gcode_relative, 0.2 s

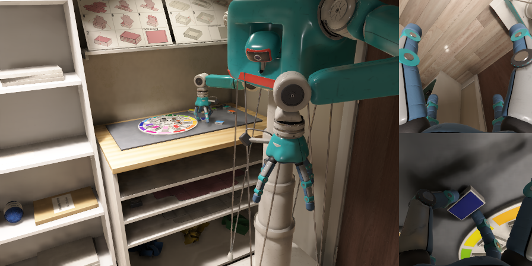R 31 -595 23, 0 0 -100, 98 -22 0, 27, tips 0 -21 123, 96 0 108, 0 20 123, -96 0 109. L 343 423 198, 0 0 -100, 0 -100 0, 126, tips 0 73 123, 73 0 123, 0 -73 123, -73 0 123. Base. Camera 753 869 550, -40 -85 -35, -90 44 -4

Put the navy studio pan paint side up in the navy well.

T1 G91 G1 X0.0 Y0.0 Z0.0 A0.0 B0.0 C0.0 S10.4
T1 M100 (thumb) 0.0 1.9 0.0
T1 M100 (index) -1.1 0.0 0.3
T1 M100 (middle) 0.0 -2.2 0.1
